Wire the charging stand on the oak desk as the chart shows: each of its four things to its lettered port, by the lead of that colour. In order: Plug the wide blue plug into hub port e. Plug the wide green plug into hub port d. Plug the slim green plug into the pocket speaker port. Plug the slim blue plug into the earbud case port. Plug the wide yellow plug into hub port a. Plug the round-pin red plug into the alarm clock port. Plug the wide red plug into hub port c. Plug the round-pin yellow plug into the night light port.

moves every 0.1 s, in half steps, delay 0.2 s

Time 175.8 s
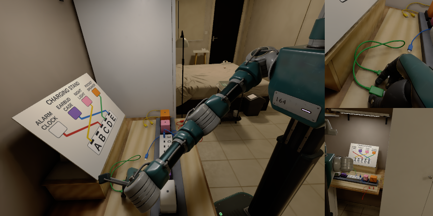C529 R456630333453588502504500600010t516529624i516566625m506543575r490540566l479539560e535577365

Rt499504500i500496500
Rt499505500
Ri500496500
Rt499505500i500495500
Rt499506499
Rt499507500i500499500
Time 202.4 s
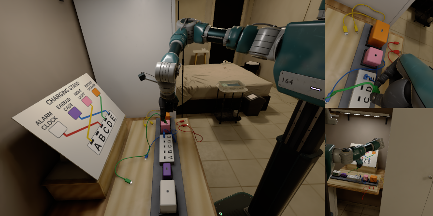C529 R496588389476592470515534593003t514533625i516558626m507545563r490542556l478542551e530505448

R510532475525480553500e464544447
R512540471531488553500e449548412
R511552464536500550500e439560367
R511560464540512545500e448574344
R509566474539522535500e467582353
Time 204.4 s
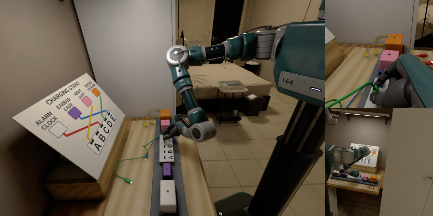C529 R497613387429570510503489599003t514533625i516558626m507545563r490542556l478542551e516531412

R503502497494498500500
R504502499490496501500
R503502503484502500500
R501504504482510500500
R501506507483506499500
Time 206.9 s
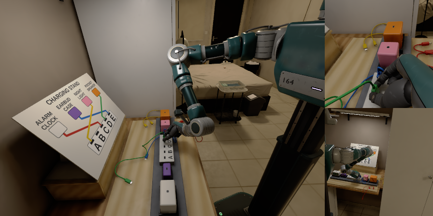C529 R496617388429571499504505600003t516534625i516558626m507545563r490543556l478542551e517531419

hold
hold
hold
R503502500t503530487
R504500502t502522492i504478491m500500502r500499502l500499501
Rt500508497i501494497m500499504r500498506l500499503
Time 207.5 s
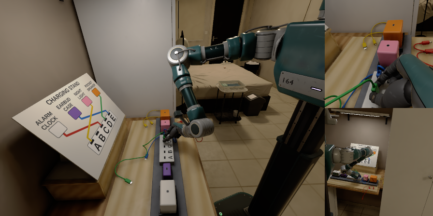C529 R496617388429571499504505600003t516534625i516558626m507545563r490543556l478542551e517531419

R503498500t500497499i500505499m500498509r500498505l501497506
Rt499496499i499506499m500499505r500499507l501498507
Rt499496499i499506499
Ri499505500m500500502r500499503
Rt500499500i499505500r500500502
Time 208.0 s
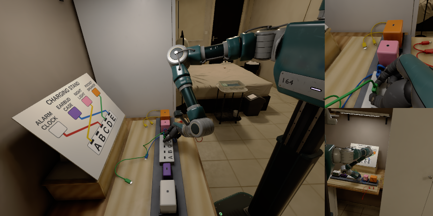C529 R496617388430571499504505600007t515530624i516561625m507544570r490541564l479539558e517531420

Ri499505501
Ri499505501m499500502
R503500500t500501500
R511498501i499505501
R523494501m500500501
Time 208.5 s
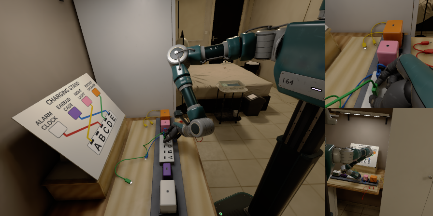C529 R497617388430571499504505600010t515529624i515563625m506543573r490541566l479539559e517531420

R521478503i499504501
R513462502
R499466498i500501501
R490486498i500499500
R487498498i500498500
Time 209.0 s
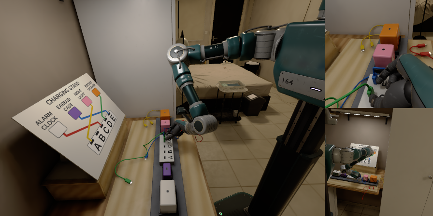C529 R500612389430571499504505600011t515529624i514568626m506544574r490541566l479539559e518528422

R490500498i500497500
hold
Ri500497500
hold
Ri500498499
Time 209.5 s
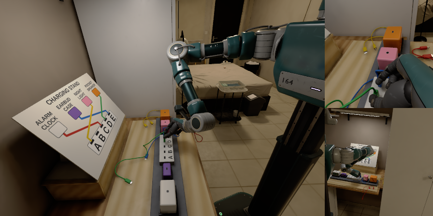C529 R497611389430571499504505600010t515529624i515566626m506543574r490541566l479539559e517527422

Ri500500499
hold
Rt500502500i500497500
Rt500504500i500496500
Ri500496500
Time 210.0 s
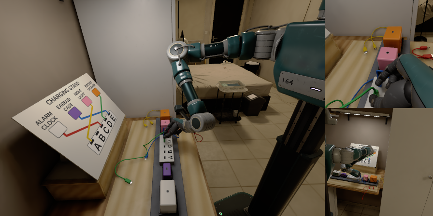C529 R497611389430571499504505600008t515530624i515563625m506544574r490541566l479539559e517527422

Rt500504500i501495500
Rt500503500i501496500
Rt500503500i501495500
Rt500504500i500495500
Ri500495500
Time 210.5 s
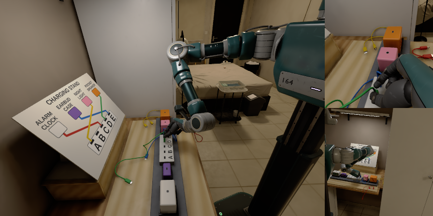C529 R497611389430571499504505600000t515535624i516556625m506544574r490541566l479539559e517527422

Rt500504500i501495499
Rt500505499i501494498r500500499
R502500499t501514495i503485494m500500497r500500497l500501498
Rt500508497i501491497
Rm500500497r500500497
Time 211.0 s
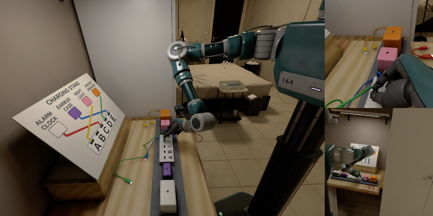C529 R497611389430571499504505600000t516538624i517553626m506544574r490541565l479539559e517527422

Rm500500498l500500499
hold
hold
R500500497
R499502498
R499504498
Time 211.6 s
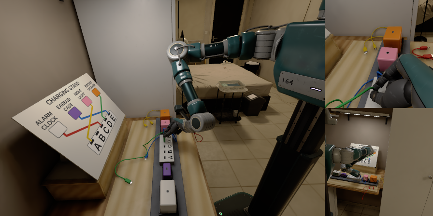C529 R497611389430571499504505600000t515537624i517552626m506544570r491541562l478540557e517527422

R500508500
R502508499
R502510499t501509497i502491497
R500512500t501511497i502490496m500500499r499500499l501500499
R500512500
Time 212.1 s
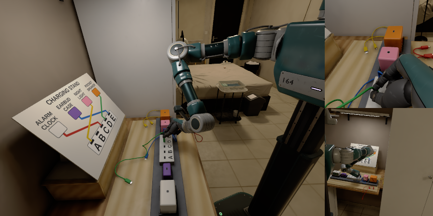C529 R496612388429571499504505600000t515537624i517552626m506544570r491541562l478540557e517528421

R502512499t500513496i501488495m500500498r500501499
R503512500t500514496i502487495r500501499l500501499
R503512500t500515495i502485494r500501498
Rt501516495i503484494m500500499l500501499
Rt501517494i503483493l500500499
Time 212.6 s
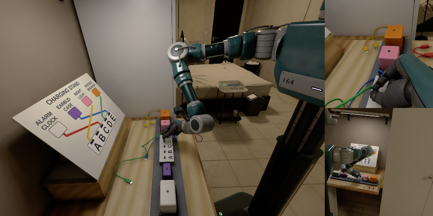C529 R496612388429570499504505600000t516537624i517552626m506544568r490541561l479540555e517528421

Rt501518493i503482492m500501498r500500499l500500499
Rt499520492i500481491l500500499
Rt500521492i502480491r500501499
Rt501522491i503479490m500500499r500501499l501500499
Rl500500499
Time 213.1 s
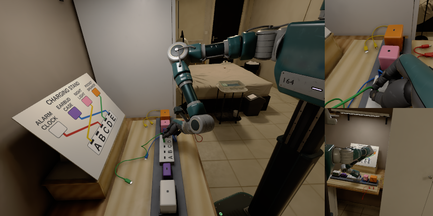C529 R496613388429570499504505600000t516537624i517551626m506545566r490541559l478541554e517528421

R504506499t501515494i503486494m500499501r500499501l501500501
R506502500t500502498i500501498m500499505r500498503l500500502
R503500500t498493500i497513500m500500506r500499503l501498506
R504498502t498492501i496513500m500500506l500499505
R511492501t498491501i497512500m500500504r500500502l500499504
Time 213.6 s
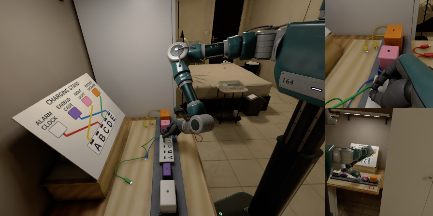C529 R496613388430571499504505600000t517536624i518555625m506544570r490541561l479540556e517528421

R523484499t499496500i498506500m500500502r500500502
R533476498t500499500m500500501r500500502
R537470500t500501500r500500502e500488500
R527478500i499500500r500500502
Ri500499500
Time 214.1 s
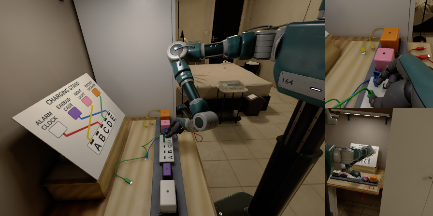C529 R502608389430571499504505600011t515529624i515566625m506544574r490541564l478539560e517527422

Ri500498500
hold
hold
hold
R503490516
R504482531
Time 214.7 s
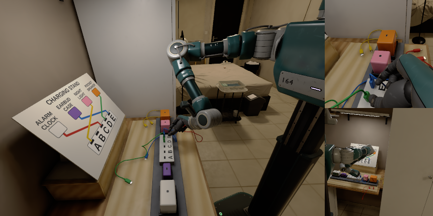C529 R503608389430571499504505600010t515529625i515564625m506544574r490541565l478539560e517526422

R502484541
R500496540
R489510523
R477520507
R475526498
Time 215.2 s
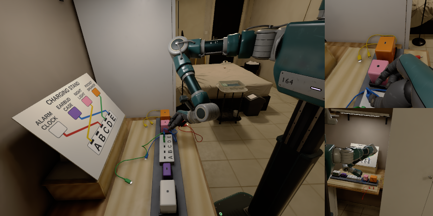C529 R502606397430571499504505600010t515529625i515564625m506544574r490541565l478539560e520523430

R482526497
R489518499
R492510499
hold
hold
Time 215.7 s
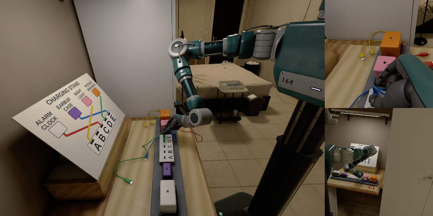C529 R497611397430571499504505600010t515529625i515564625m506544574r490541565l478539560e519525429

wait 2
Rt500503500i500498500
Rt500505500i500495500
Rt500505500
Rt500505500i501495500
Rt500505500i501495500
Rt500505500i501495500
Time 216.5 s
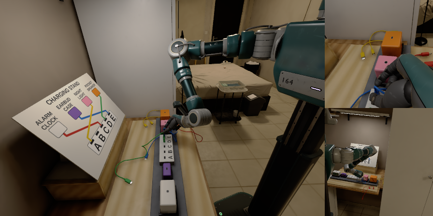C529 R496611397430571499504505600003t515534625i516560625m506544574r490541565l478539560e519525429

Rt500505500i500495500
Rt500505500i500495500
Rt500500499i501495499
Rt500508498i501493498
Rt501512497i502491497m500500498r500500499l501500498
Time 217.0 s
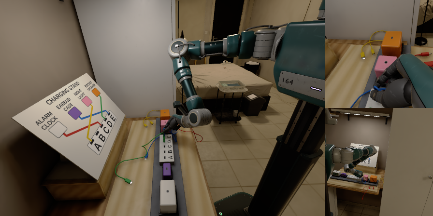C529 R497611397430571499504505600000t515538625i516555626m506544574r490541565l478539560e519525429

Rm500500497r500500498
Rl500500498
Rm500500498r500500498l500501498
R502502496
R502504493
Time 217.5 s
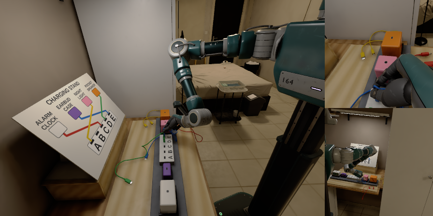C529 R497611397430571499504505600000t516540625i517554626m506544571r490541563l479539557e519525429

R502506493
R502508496
R503510497
R502512499i501490496
R502514499t500511496i501489496m500500499r500500499
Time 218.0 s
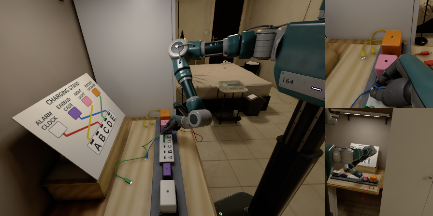C529 R496612396429571499504505600000t516540625i517554626m506544570r490541563l479540556e519526428

R500514500t499513495i501487495l500500499
hold
R503512500t499515495i501485495m500500499r500501499l500500499
Rt499516494i502484494m500500498
Rt500518494i503483494r500501498l500500499
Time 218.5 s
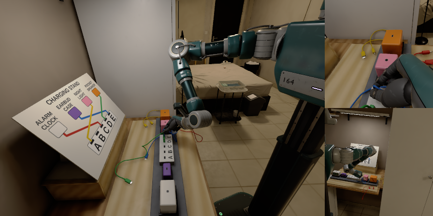C529 R496612396429570499504505600000t517540625i516554626m506544569r490541561l479540556e519526428

R503510500t500518493i503483493
R503506500t500512496i502489496m500500501r500500501l501500500
R503500500t499499498i500501498m500500504l501499502
R504498499t499491499i499510500m500500506r499501504l501498503
R506498500t498489499i499510499m500500505r499500503
R513492499t499490500i499510500l500500502
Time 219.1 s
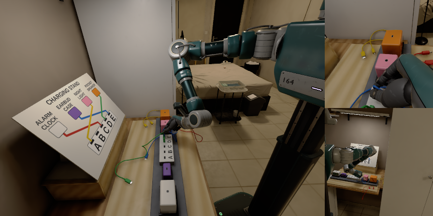C529 R496612396430571499504505600000t517538624i516555625m506544570r490541561l479539556e519526428

R523486499t499496500i499504500r500499501
R533476498i500501500r500499501
R536470498t500501500l500500501
R526476499r500499501
Rr500499501
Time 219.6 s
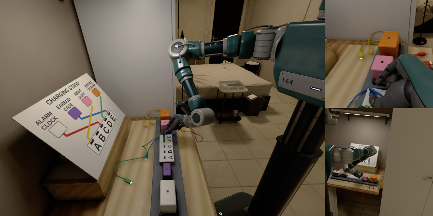C529 R501609396430571499504505600011t515529624i515565625m506544574r490541565l479539559e520525429

hold
Rr500500501
hold
hold
R511478501
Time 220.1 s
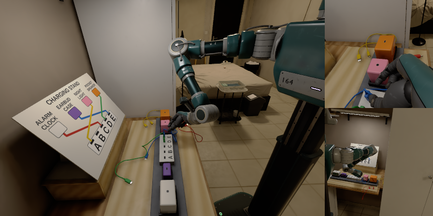C529 R503607396430571499504505600010t515529624i516564625m506544574r490540566l479539559e520524430

R518456500e502472511
R514436498e505462514
R506432498e506458519
R502446499
R502464499
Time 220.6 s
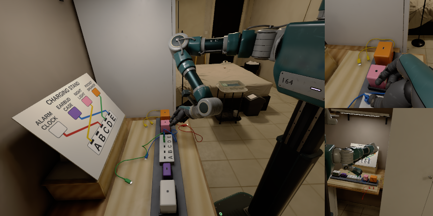C529 R505596396430571499504505600010t515529624i516564625m506544574r490540566l479539559e520518433

hold
R502494499
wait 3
Rt500496502i499506502
Rt500483503i499519503
Rt500470501i499529501
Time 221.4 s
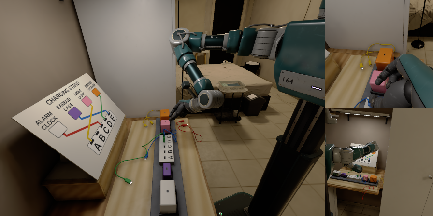C529 R505592397430571499504505600010t515529624i515565625m506544574r490540566l479539559e521515434

Rt500466498i500532497
Rt501475496i501523496
Rt500486497
hold
hold
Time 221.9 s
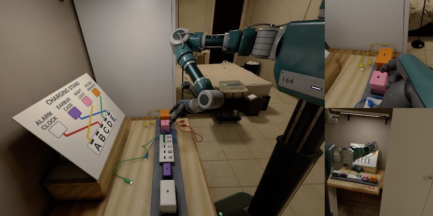C529 R505592397430571499504505600067t515491624i515603625m506544574r490540566l479539559e521515434

hold
R486500475488510508500t500503501i499497501
R468506448475522517500t500508501i499492501
R448518423460534524500t500511501i500488501
R440528411451540529500t500512500i500489497
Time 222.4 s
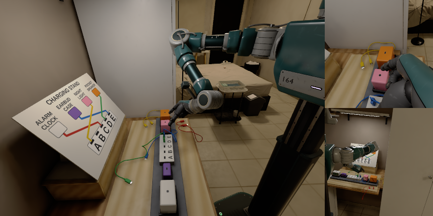C529 R502592392426567499510514599066t515491624i515600625m506544574r490540566l479539559e520517431

R438532405447546531500t500510498i500490492
R439532407443548529500t500511491i500489484
R443528411440548526500t501513483i501489485e493538453
R446522417439550524500i502490490
R451516423439550522500t501509490i502490497
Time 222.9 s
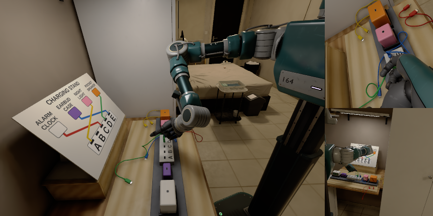C529 R485599370412547505536560571035t516511616i515579611m506544574r490540566l479539559e517528417

R454514429439552519500t501510497i501495500
R456510438439552516500t501511499i500495500
R458506443438552514500t500503500i500496500
R462502451438552512500
R466500455439552509500t500498500
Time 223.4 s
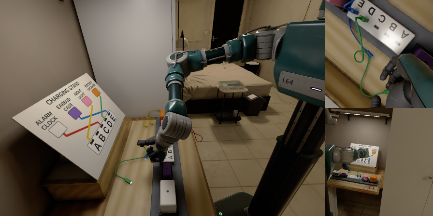C529 R472602353412540525543589511016t517525606i517568608m506544574r490540566l479539559e517537410

R468498461439554503500t500503500
R468498467439554500500
R471496473439554498500t500500499i500498500
R474496480441554496500t501503499i501495499m500500498r500500498l500501499e507516517
R477494486441556493500t501500500i500499500m499500500r501500500l500501500e507516520
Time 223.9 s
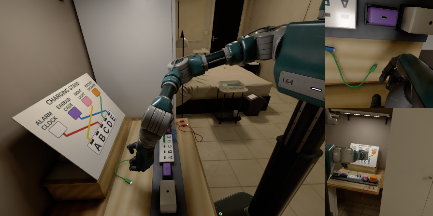C529 R464603345427555540530579446014t517526606i517567608m506544574r490540566l479539559e519543411

R476494491443556489500t500503500i500498499m500500499r500500499l500500499e510518523
R479496494443556486500t500500501i500503500m500500501r500500501l501500501e512524526
R480498499444556485500e514524528
R483504502446556481500m500500501
R484510506446556478500
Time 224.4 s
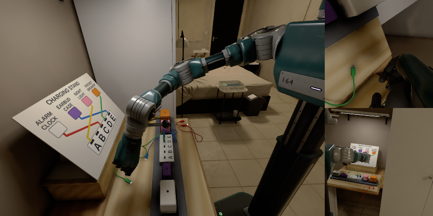C529 R459603343453581535497538408012t517527607i518566607m506544574r490540566l479539559e521548417

R486526512448556477500
R488542513453552477500
R492564512466538482500
R498580507479522489500
R503582500490510495500
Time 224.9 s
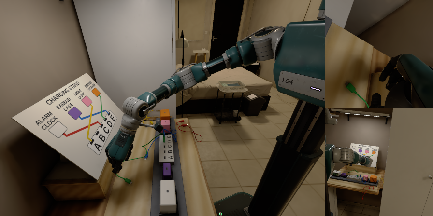C529 R456612344482598511458503409013t517527607i518567607m506544574r490540566l479539560e527557422

R503566497
R503538497
hold
hold
hold
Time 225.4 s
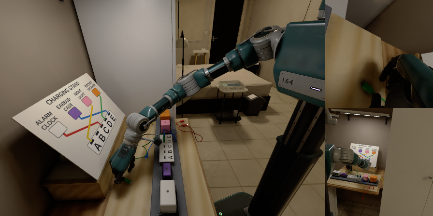C529 R455626344485599508454500411013t517527607i518567607m506544574r490540566l479539560e530563419

hold
R503518497500506500500
R503536495500510500500
R505538496
R503524497
R503514500
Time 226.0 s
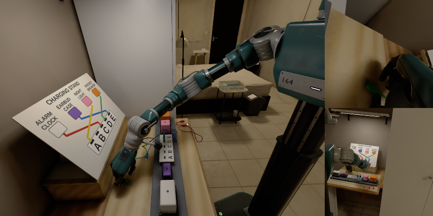C529 R456632344485599508451500413013t517527607i518567607m506544574r490540566l479539560e531565417

R504510499
hold
hold
hold
R502500499
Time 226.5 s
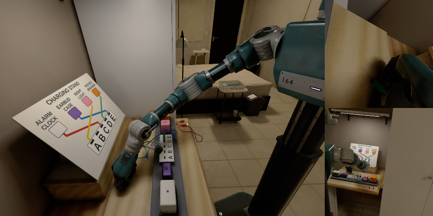C529 R456634344485599508451500413013t517527607i518567607m506544574r490540566l479539560e531566416

R502504499
hold
Ri499500501
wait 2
Rt500505500i500496501
hold
Ri500495500
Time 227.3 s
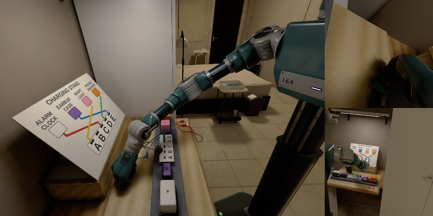C529 R455634344485599508451500413013t517527607i517566607m506544574r490540566l479539560e531566416

Rt500502500i500495500
Rt500502500i501495500
R505502503i500495500
Rt500503499i500495500
Ri500498500
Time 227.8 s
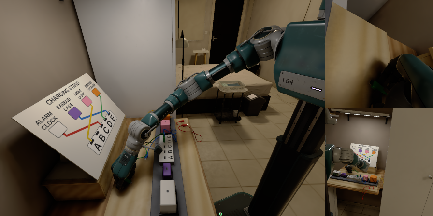C529 R455634344485599508451499413004t517533607i518560608m506544574r490540566l479539560e531566416

Rt500500499i500499499
Rt501502498i501496498m500500498r500500498l500500498
Rt501504497i501494497m500500497r500500497
Rt501505498m500500497l501500497
Rt500506498i501494498m500500497r500500497
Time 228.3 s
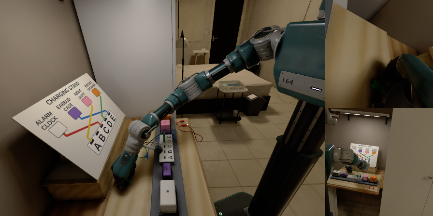C529 R455634344485599508451500413002t518534606i518559607m506544573r490540565l479539559e531566416

Rm500500497r500500497l501500497
Rm500500497r500500497
Ri501493497m500500497r500500497l500500498
Rm500500497r500500497l500500498
Rt501508496i502490495m500500497l500500498
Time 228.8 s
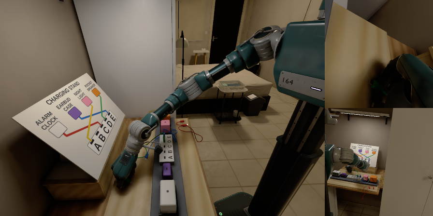C529 R455634344485599508451500413002t517534606i518558607m506544568r490540561l479539555e531566416

Rt501509496m500500497r500501498l500501498
R503488500m500501498e493490504
R503464500m500501498
R502432499r499501499l500501499
R504406499t501506497i501493496
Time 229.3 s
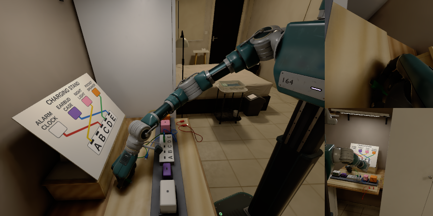C529 R455633344485599508451500413002t517534606i519558608m506544564r490541558l479540552e530564418

R506396513504490499500t501504499i501495498l500501499
R511396533507474496500t501504498r500501499
R516418555511460491500t500506498i501494497
R518450569511450488500t500507497i501493496r500502499
R522478577512444487500t500508496i501492495
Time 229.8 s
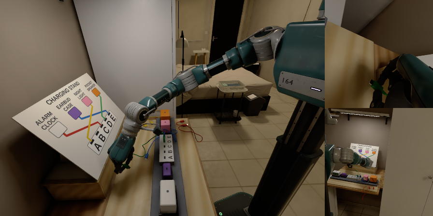C529 R457610349485598510461503408002t518534606i519558608m506545563r490542556l478542551e528555427

R523496581512442487500t501509496i502491495
R523506586511440485500t501510495i502490494
R522512595511436482500
R523510602508436482500
R521508609507436483500
